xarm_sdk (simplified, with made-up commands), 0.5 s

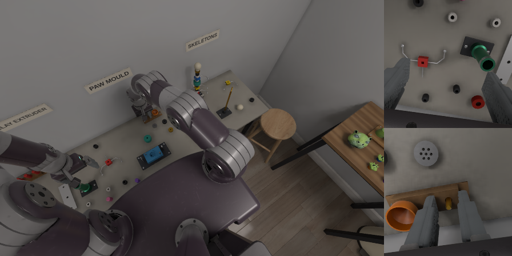R 552 -70 35, 0 0 -100, 0 100 0, 28. L 348 267 192, 0 1 -100, -8 100 1, 94. Base. Camera -4 -32 889, 37 -23 -90, -53 -85 0
right.set_servo_cartesian([551.8, -70.0, 35.4, -179.9, 0.1, -179.9])
right.set_gripper_position(251)
left.set_servo_cartesian([348.4, 267.3, 191.6, 179.6, 0.3, -175.6])
left.set_gripper_position(850)
base.move(0.0, 0.0, 0.0)

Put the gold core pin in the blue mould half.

right.set_servo_cartesian([552.2, -70.2, 34.4, -179.9, 0.0, -179.9])
right.set_gripper_position(0)
left.set_servo_cartesian([348.5, 267.4, 191.5, 179.6, 0.3, -175.6])
base.move(0.0, 0.1, 0.0)
